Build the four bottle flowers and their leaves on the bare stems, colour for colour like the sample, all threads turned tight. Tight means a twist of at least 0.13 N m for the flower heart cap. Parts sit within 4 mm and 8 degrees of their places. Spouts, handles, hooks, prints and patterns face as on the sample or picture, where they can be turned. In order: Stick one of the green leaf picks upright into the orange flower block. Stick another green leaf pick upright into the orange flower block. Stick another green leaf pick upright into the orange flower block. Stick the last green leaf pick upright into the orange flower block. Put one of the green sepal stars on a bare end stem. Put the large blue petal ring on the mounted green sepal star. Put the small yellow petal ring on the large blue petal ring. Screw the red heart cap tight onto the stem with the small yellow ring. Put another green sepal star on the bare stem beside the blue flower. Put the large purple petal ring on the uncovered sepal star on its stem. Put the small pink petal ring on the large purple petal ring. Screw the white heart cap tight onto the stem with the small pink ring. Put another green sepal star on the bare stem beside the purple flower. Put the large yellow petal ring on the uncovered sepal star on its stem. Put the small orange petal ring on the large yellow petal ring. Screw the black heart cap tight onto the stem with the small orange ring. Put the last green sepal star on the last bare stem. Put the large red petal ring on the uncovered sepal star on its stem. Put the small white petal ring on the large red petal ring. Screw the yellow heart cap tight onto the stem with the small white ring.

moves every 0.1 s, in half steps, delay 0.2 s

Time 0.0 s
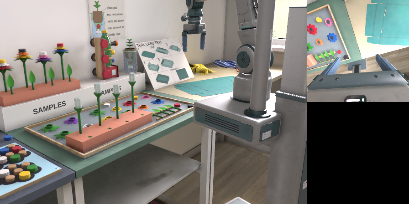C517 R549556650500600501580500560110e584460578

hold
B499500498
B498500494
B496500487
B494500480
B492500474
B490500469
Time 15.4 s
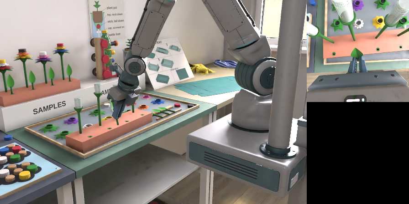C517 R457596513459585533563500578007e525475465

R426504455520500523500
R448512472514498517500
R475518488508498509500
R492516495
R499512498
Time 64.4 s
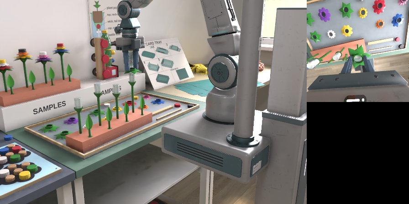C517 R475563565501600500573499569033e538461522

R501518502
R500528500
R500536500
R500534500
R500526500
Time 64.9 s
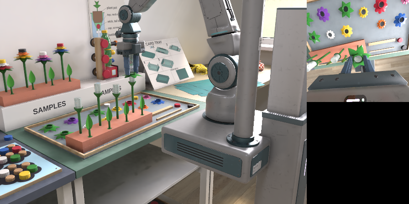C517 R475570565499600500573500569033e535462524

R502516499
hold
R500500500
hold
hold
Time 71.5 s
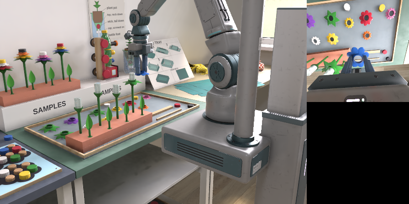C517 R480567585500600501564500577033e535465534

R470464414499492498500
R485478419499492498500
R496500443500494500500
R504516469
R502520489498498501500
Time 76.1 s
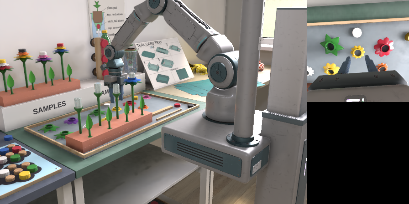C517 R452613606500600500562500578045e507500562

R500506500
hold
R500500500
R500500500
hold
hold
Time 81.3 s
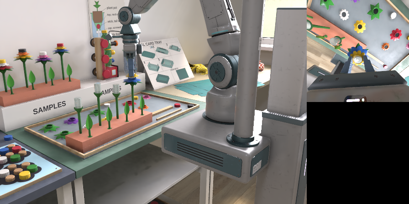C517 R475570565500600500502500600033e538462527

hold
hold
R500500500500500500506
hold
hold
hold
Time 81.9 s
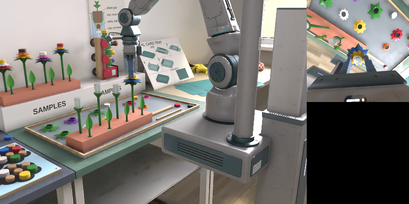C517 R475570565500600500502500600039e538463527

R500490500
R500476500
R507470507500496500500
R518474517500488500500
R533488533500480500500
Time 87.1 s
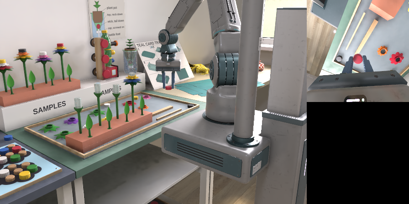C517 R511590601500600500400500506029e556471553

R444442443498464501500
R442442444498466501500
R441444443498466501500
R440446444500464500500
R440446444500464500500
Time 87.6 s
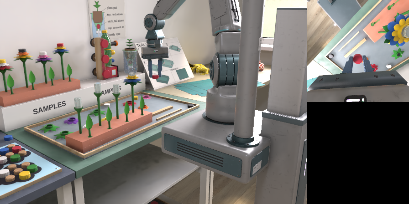C517 R496573585500600500404500472029e553465540

R439450442500466500500
R439454439498466501500
R445468445498468501500
R452484455500474500500
R469504470500484500500
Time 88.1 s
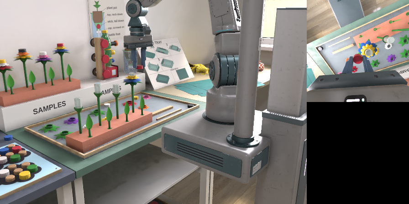C517 R478560568500600500419500441029e550462533

R484516487500492500500
R495516496
R500512500
R503508501
hold
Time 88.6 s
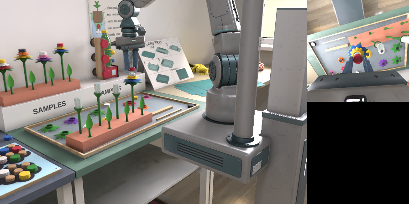C517 R475563565500600500423500436029e547463535

hold
R500500500
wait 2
R498508501
R499514503
R501516502
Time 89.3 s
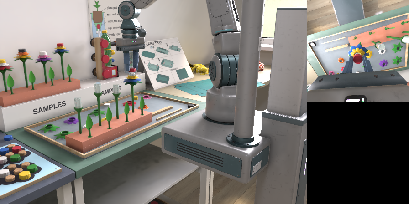C517 R475565565500600500423500436029e547464536

R500514500498504501500
R500508500500530500500
R498504501500560500500
R498504501500584500500
R498504501500600500500
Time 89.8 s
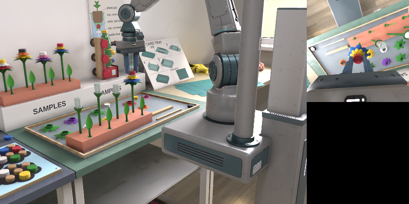C517 R475566565500600500411500455029e546464536

R498504501500608500500
R498504501502610499500
R500504500502610499500
R501504502500610500500
R501504502500610500500
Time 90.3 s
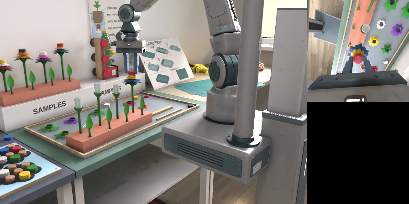C517 R475567565500600500413500550029e543463531

R501504502502610499500
R500504500502610499500
R500504500502610499500
R500504500502608499500
R501504502502608499500
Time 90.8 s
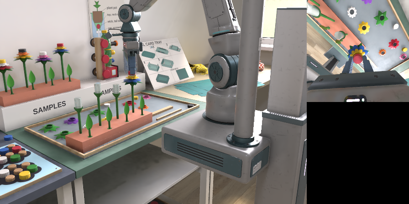C517 R475567565500600500497500600029e540462527

R501504502502610499500
R501504502502610499500
R501504502502610499500
R501504502502610499500
R500504500501610497500
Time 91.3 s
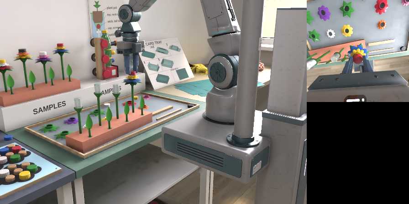C517 R475567565499600500584500555029e538462524

R500504500501610497500
R500504500501608497500
R500504500501608497500
R500504500501610497500
R500504500501610497500
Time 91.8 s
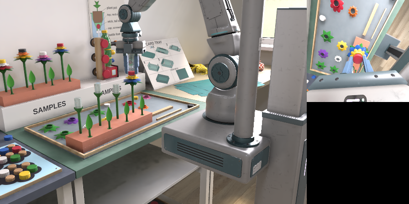C517 R475567565500600500591500458029e536462522

R500504500502610499500
R500504500500610500500
R500504500500610500500
R500504500502606499500e496500501
R500504500499594498500
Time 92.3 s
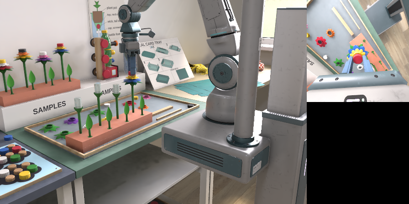C517 R475567565500600500510500401029e534462520

R500504500500576500500
R500504500502544499500
hold
hold
hold
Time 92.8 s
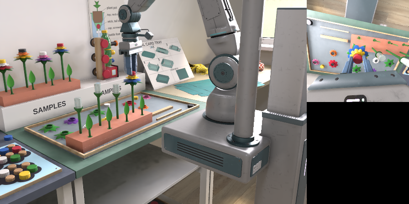C517 R475567565500600500457500410029e534462520

R500500500500500500510
R500496500500496500508
R500496500500470500500
R500498500500442500500
R500500500500416500500
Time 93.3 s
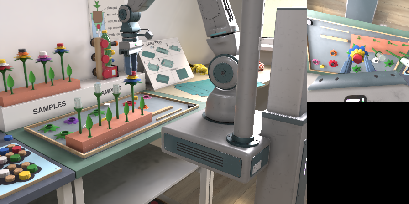C517 R475567565500600500466500406037e534462519

R500500500498400501500
R501500502498394501500
R501500502500392500500
R500500500500392500500
R500500500498392501500
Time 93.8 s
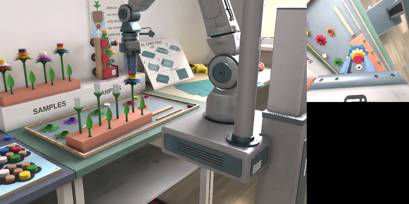C517 R475567565500600500553500415037e536461521

R500500500498392501500
R500500500500392500500
R500500500500392500500
R500500500500394500500
R500500500497394499500
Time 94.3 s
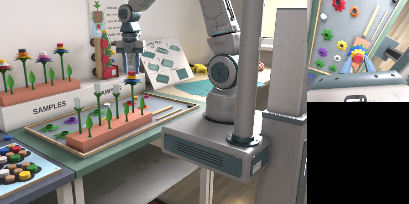C517 R475567565500600501600500502037e537462523

R500500500497392499500
R500500500500392500500
R500500500501392502500
R500500500498392501500
R500500500498392501500
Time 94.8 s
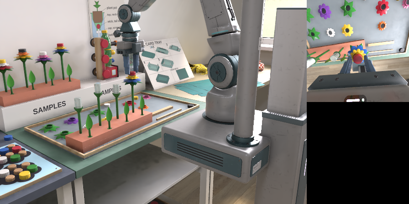C517 R475567565500600501551500586037e539462525

R500500500500392500500e511502514
R500498500500392500500
R501500502500394500500
R500500500498394501500
R499500498498392501500
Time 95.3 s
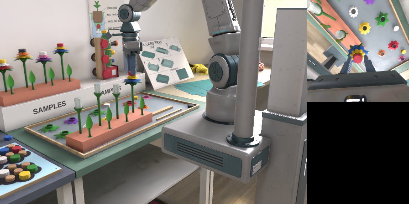C517 R475567565500600500454500589037e541462529

R500500500500392500500
R500500500500392500500
R500500500498392501500
R501500502498392501500
R501500502500392500500
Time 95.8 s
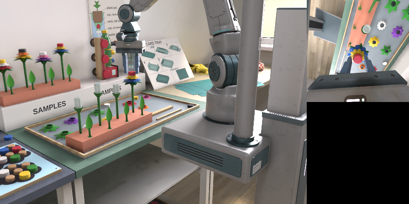C517 R475567565500600500400500507037e543463532

R500500500500394500500
R500500500498396501500e515508526
R500500500498408501500
R500500500500426500500e516508528
R500500500500458500500
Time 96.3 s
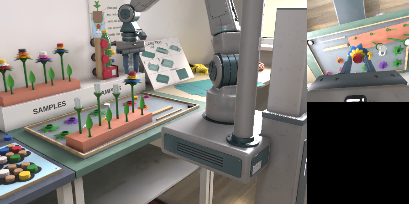C517 R475567565500600499438500422037e547465538

R501500502500486500500
hold
R499500498500500500486
hold
hold
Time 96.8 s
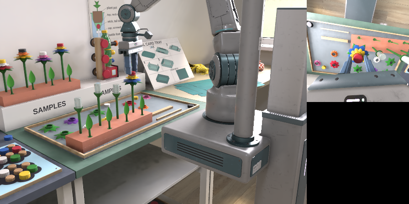C517 R475567565500600500454500411029e548465541

hold
R500500500500500500493
R500500500500500500504
hold
hold
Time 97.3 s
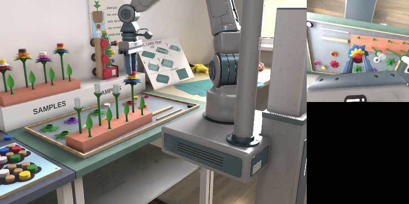C517 R475567565500600500454500411029e548465541

hold
hold
R500500500500530500500
R500500500500562500500
R500500500500574500500
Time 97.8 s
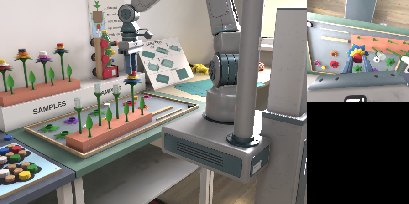C517 R475567565500600500441500419029e548465540

R500500500500578500500
R500500500502580499500
R500500500502578499500
R500500500500578500500
R500500500502580499500
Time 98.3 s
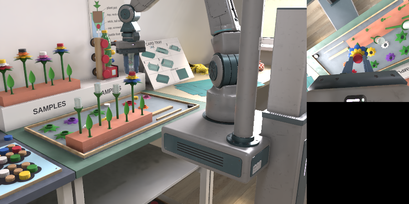C517 R475567565500600500404500473029e545463535

R500500500502580499500
R499500498500578500500
R499500498500578500500
R499500498500578500500
R499500498500580500500
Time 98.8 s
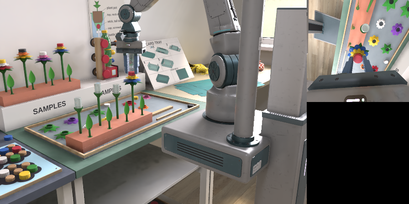C517 R475567565499600500411499546029e543462531

R497500499502580499500
R498500501501578497500
R498500501500578500500
R498500501500580500500
R500500500500580500500
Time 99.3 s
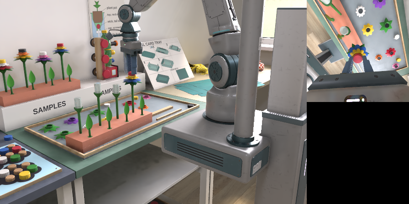C517 R475567565500600500466500594029e541462528

R498500501500578500500
R498500501500578500500
R498500501503580501500
R500500500503580501500
R500500500502578499500
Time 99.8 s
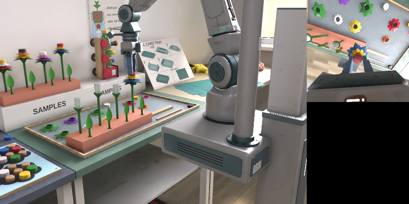C517 R475567565500600500540500592029e539462526

R500500500502578499500
R500500500502580499500
R500500500502580499500
R500500500502578499500
R500500500502578499500
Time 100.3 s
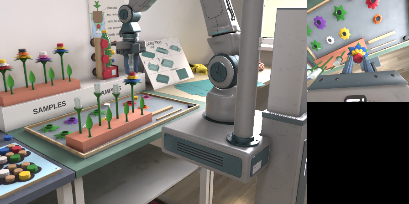C517 R475567565500600500592500540029e538462524

R501500502501580497500
R501500502501580497500
R501500502501578497500
R501500502501578497500
R501500502501580497500
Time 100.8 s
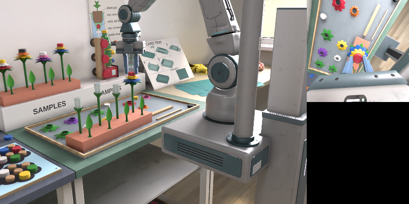C517 R475567565500600500594500467029e536462522

R501500502499580498500
R500500500500580500500e500502500
R502500499502576499500
R500500500500490500500
hold
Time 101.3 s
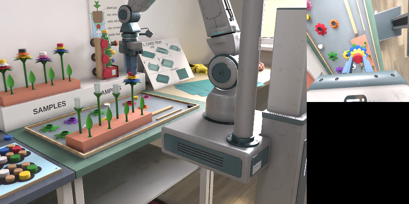C517 R475567565500600500547500412029e535462521

hold
hold
hold
R501500502500536500500
R501500502500568500500
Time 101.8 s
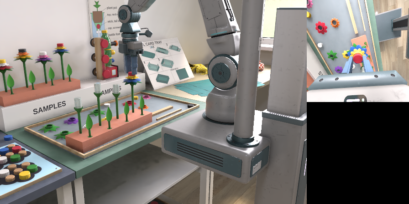C517 R475567565500600500562500422029e536462522

R501500502500554500500
R500500500500524500500
hold
hold
R497500499500514500500
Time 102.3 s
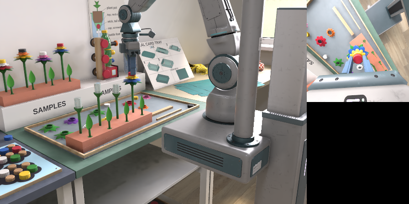C517 R475567565500600500532500405029e535462521

R497500499500526500500
R500500500500522500500
R500500500500512500500
R500500500500506500500
hold
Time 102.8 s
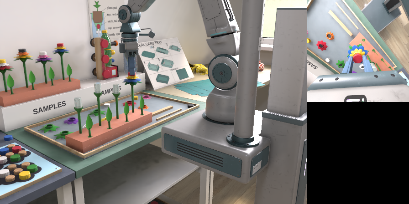C517 R475567565500600500519500402029e535462521

hold
R500500500500502500516
hold
hold
hold
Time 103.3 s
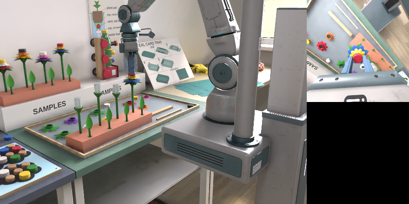C517 R475567565500600500518500402045e535462521

R501492502
R499478503
R487470509500494500500
R470474520500482500500
R454494532500470500500
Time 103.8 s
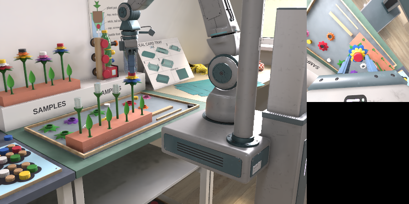C517 R474563566500600500519500402045e535462520

R443524537500466500500
R440546537500464500500
R444556534500464500500
R448560534501464502500
R450564533499464503500
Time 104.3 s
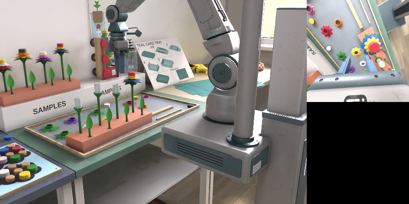C517 R459570575500600500549500413045e522469531

R451566532498464501500
R451566532500464500500
R453566531501464502500
R453566531501464502500
R454568532501464502500
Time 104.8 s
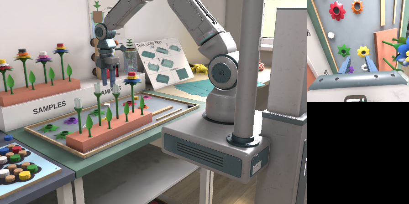C517 R445588584500600500576500434045e509483544

R452568533500464500500
R456564531500466500500
R461558528501468502500
R471548521501476502500
R484538513501488502500
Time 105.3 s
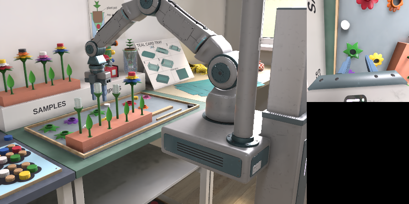C517 R433606592500600500593500463045e498501554

R493526504
R498514501500500500500
R500506500
hold
hold
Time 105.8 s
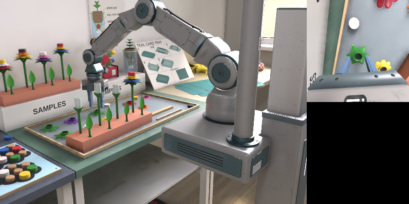C517 R431613594500600500595500468045e496507556

R500500500
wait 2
R501520497
R499536496
R499526498
R500506500
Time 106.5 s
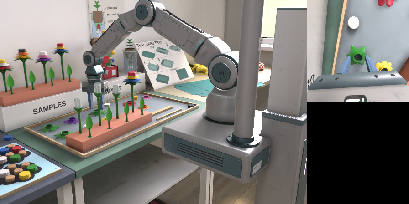C517 R431618593500600500595500468045e494509557

hold
hold
hold
R501500502500500500486
hold
R500500500
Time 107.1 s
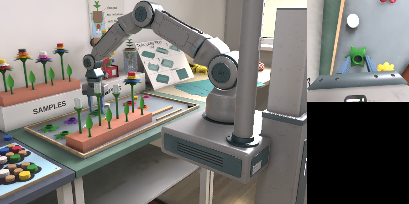C517 R431618593500600500595500468045e494510557

hold
R500492500
R500478500
R507456493500498500500
R517432482500494500500
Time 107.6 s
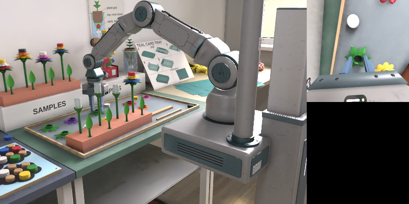C517 R431616593500600500595500468033e495509556

R526418471500490500500
R532414460500488500500e546424475
R532414453500488500500
R532416450500488500500
R531420444499488498500
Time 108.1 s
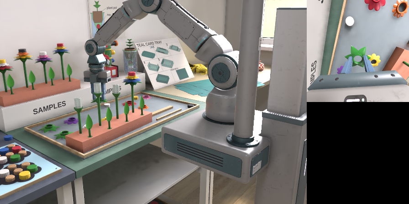C517 R437597586500600500597500475033e505490549

R530424440499488498500
R532430436499488498500
R535434432500488500500
R536440427498488501500
R540450422497488499500
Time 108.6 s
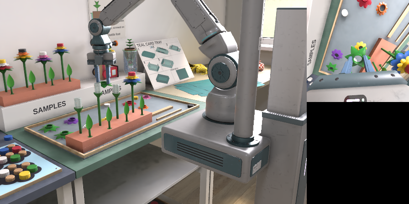C517 R446576570500600501599500487033e518473536

R547468422499488498500
R551488424499488498500
R543506441499492498500
R527518468500496500500
R511522488
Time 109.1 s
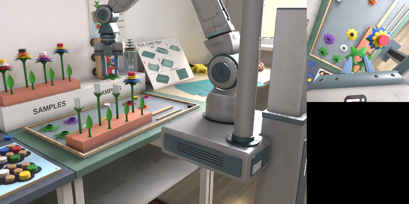C517 R458567549500600500600500498033e530464523

R503516498
R500510500
R500506500
R500504500
hold
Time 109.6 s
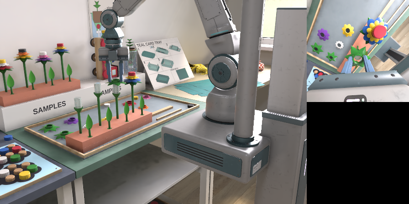C517 R460571546500600500600500499033e530464523

hold
hold
R500508500
R500518500
R500528500
R500534500500498500500
